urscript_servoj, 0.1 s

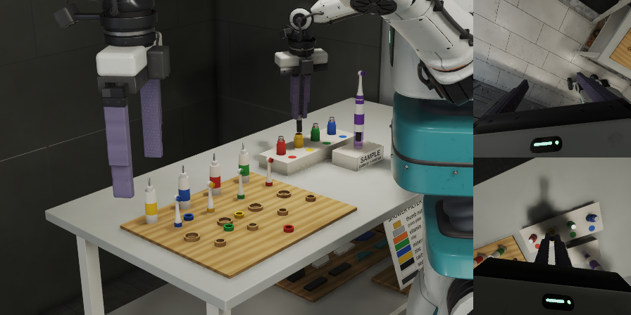R joints 71 89 -90 81 -91 69 -124, 360 -629 131, 3 -6 -100, -89 -45 0, 13. L joints -33 129 32 83 123 -87 13, 471 422 392, 0 0 -100, 0 -100 0, 128. Torso joints 388. Base. Camera 178 1340 769, 16 -92 -36, -99 -17 -2
servoj([1.2467, 1.5577, -1.5750, 1.4150, -1.5808, 1.2048, -2.1702]) # right
rq_move(230) # right
servoj([-0.5718, 2.2540, 0.5555, 1.4430, 2.1435, -1.5233, 0.2347]) # left
rq_move(0) # left
set_torso([0.388])
set_base([0.000, 0.000, 0.0000])

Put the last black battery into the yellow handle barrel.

servoj([1.2450, 1.5562, -1.5761, 1.4134, -1.5805, 1.2019, -2.1703]) # right
rq_move(255) # right
set_base([0.000, 0.000, 0.0001])
